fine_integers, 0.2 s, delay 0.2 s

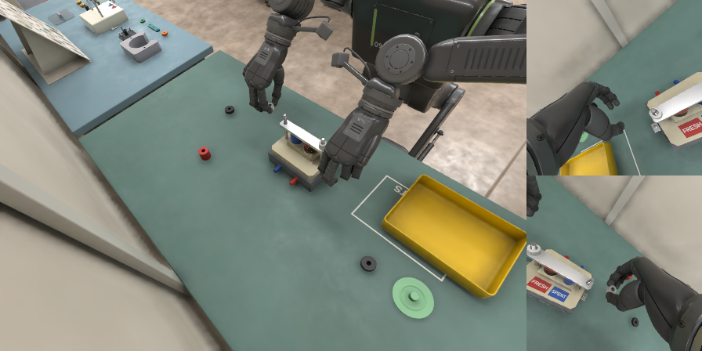R 471 -107 149, 0 0 -100, 100 -1 0, 10, tips 15 34 124, 24 58 125, 7 60 125, -10 41 58, -21 41 52. L 505 125 131, 0 0 -100, -100 1 0, 34, tips 15 -22 124, 24 -71 125, 7 -71 125, -10 -40 66, -22 -39 59. Base. Camera 795 287 606, -31 -47 -83, -71 69 -13
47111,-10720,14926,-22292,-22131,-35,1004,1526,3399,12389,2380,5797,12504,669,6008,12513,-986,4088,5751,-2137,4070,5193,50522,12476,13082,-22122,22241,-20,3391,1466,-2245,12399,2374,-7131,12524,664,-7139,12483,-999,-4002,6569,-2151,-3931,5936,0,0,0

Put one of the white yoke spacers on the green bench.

47226,-18995,8229,-22277,-22132,-51,0,1600,4446,12060,2288,5339,12357,639,5532,12332,-992,4102,5690,-2096,4093,5171,47098,5749,15079,-22130,22274,10,3393,1414,-2294,12403,2372,-7137,12522,661,-7145,12480,-1003,-3989,6567,-2163,-3941,5972,-11,0,0
